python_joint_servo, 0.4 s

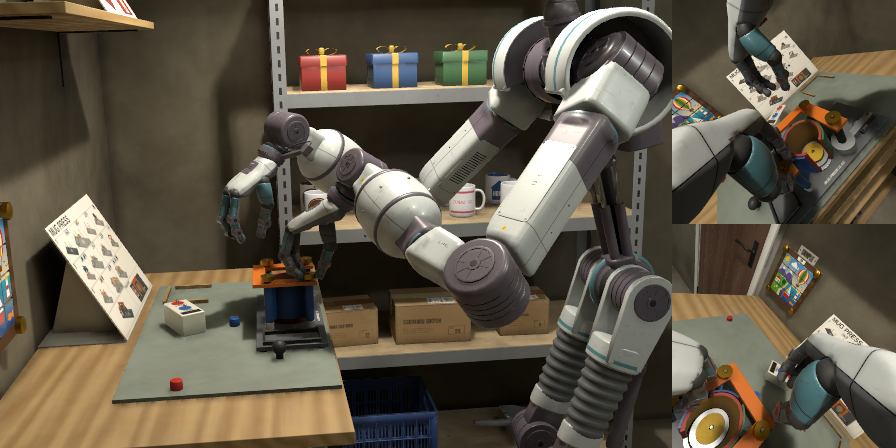R joints 46 24 -23 106 35 -89 6, 719 -138 218, 0 0 -100, 90 43 0, 34, tips 21 31 153, 34 85 155, 9 85 155. L joints 52 28 -60 119 20 -87 51, 589 -34 150, 4 0 -100, -96 27 -3, 20, tips 22 -38 153, 33 -78 154, 9 -79 154. Torso joints 546. Base. Camera 656 1652 623, -7 -97 -22, -100 8 -3
right.servo_j([0.798, 0.420, -0.393, 1.851, 0.617, -1.545, 0.106])
right.gripper.move(0.034)
right.move_thumb(0.021, 0.031, 0.153)
right.move_index(0.034, 0.085, 0.155)
right.move_middle(0.009, 0.085, 0.155)
left.servo_j([0.914, 0.494, -1.041, 2.084, 0.348, -1.518, 0.892])
left.gripper.move(0.020)
left.move_thumb(0.022, -0.038, 0.153)
left.move_index(0.033, -0.078, 0.154)
left.move_middle(0.009, -0.079, 0.154)
torso.move(0.546)
base.move(0.000, 0.000, 0.000)

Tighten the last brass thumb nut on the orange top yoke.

right.servo_j([0.797, 0.422, -0.391, 1.852, 0.619, -1.544, 0.105])
left.servo_j([0.962, 0.581, -1.050, 2.056, 0.608, -1.268, 0.544])
left.gripper.move(0.002)
left.move_thumb(0.024, -0.068, 0.142)
left.move_index(0.031, -0.065, 0.150)
left.move_middle(0.008, -0.065, 0.148)
